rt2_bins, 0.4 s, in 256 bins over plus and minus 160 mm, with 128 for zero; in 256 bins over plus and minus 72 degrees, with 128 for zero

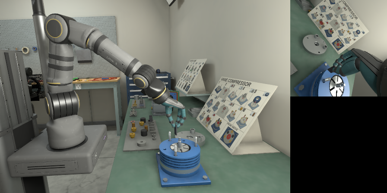R 481 -39 138, 3 1 -100, 98 17 3, 0, tips 13 33 104, 20 45 105, 5 45 105. Base. Camera 363 -629 368, 2 98 -20, 100 -2 -4

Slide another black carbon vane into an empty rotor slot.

0 128 111 125 128 128 120 255 128 128 128 128 128 128 128 128 128 128 128 128
